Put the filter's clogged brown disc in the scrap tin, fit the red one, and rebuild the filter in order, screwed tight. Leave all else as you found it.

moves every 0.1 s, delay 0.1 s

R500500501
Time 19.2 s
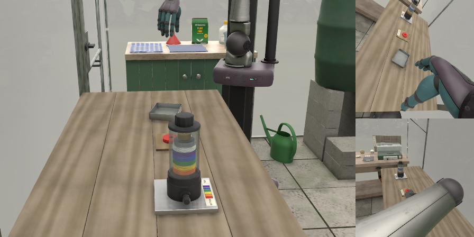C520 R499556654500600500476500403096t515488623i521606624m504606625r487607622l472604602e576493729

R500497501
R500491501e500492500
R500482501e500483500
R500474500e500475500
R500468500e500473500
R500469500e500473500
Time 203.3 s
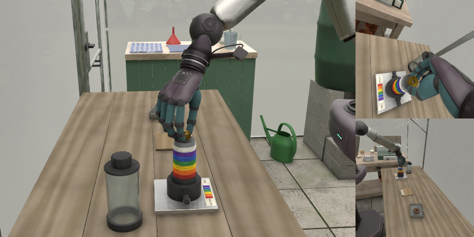C520 R507582452501600501425501434021t514528624i521565626m504564625r488558622l472560610e590478504

R501499501500535501500e521484447
R501499501500533501500
R501500500500532501500e517493449
R501499500500531501500
R501499500500531500500t504512497e514500455
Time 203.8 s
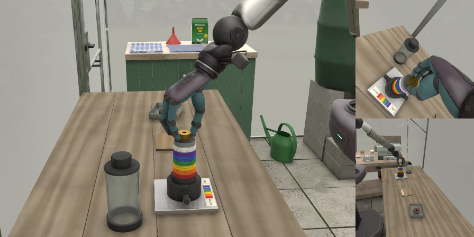C520 R507582452501600500403501474021t515528624i521565626m504563625r488558622l472560610e598474482

R501499501501531500500e511502458
R501499501501533500500
R501499501501541501500
R500499501501552501500e502513450
R500499501501562501500
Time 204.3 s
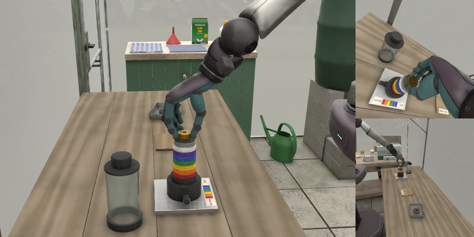C520 R507582452501600499403501525021t516527624i521565626m504563625r488558622l472560610e602476463

R500499501501569500500
R500499501501573500500
R500499501501575500500
R500499501501576500500
R501499501500576500500
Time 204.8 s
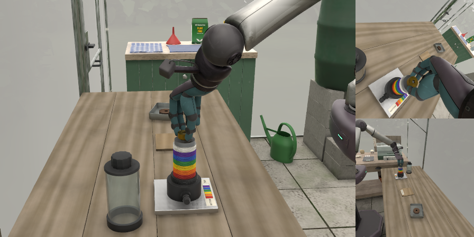C520 R507582452500600500471500596021t515527624i521564625m504563625r488558622l472560610e591489444

R501500501500576499500
R501500502499576499500
R501499501499562499500e457537503
R501499501499538499500
R501499501
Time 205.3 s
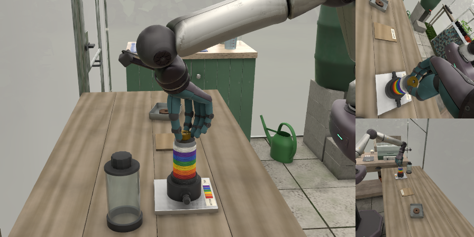C520 R507582452499600500569500573021t515527624i521564626m504563625r488558622l472560610e573505441

hold
hold
hold
R500499501500498499500t502507499i499496499m500498499
R500499501500493500500t500499500i500499500m500499500
R500499501500472500500t500498500i500502500m500502500r500502500l500502500
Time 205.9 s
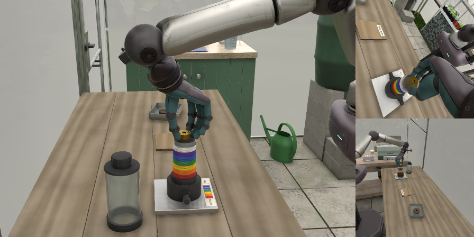C520 R507582452500600500573500568022t515527624i521565626m504564626r488558622l472560610e573506441

R501499501499450500500t500496500i500504500m500504500r500505500l500505500
R501499500499433499500t501492500i500508500m500510500r500513500l500513500
R502499500500427499500t500495500m501509499l501511500
R502499500500425500500m500505500r500510500l500510500
R502500499500425500500
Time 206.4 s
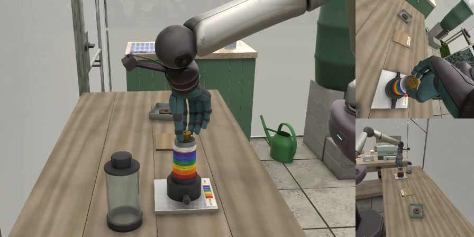C520 R506582453500600499504501600038t515520624i521573626m504574625r488570622l473572610e590492442

R502500499500425500500i500500499m500499500
R502500499501425500500
R503500499500428500500
R503500499500431500500
R503499500499441501500
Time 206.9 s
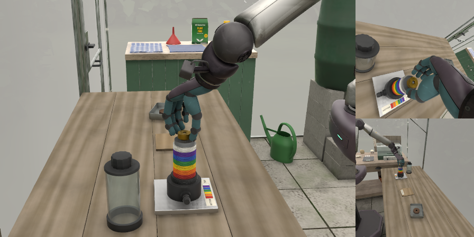C520 R507583452502600500414501550039t515520624i521574625m504574625r488574622l472575610e601477460

R502498501499453501500
R502498501499463501500
R501499501500468501500e490496541
R501499501500469501500e488498542
R501499501500469501500e486501545
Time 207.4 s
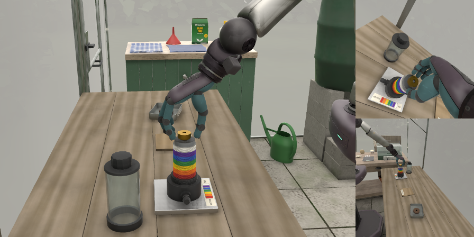C520 R507583452501600501401501487039t515520624i521574625m504574625r488574622l472575610e598474479

R502499502499469500500e484504550
R501498502499468500500
R501498501499468500500e482511549
R501498501499464500500
R502499500499453500500
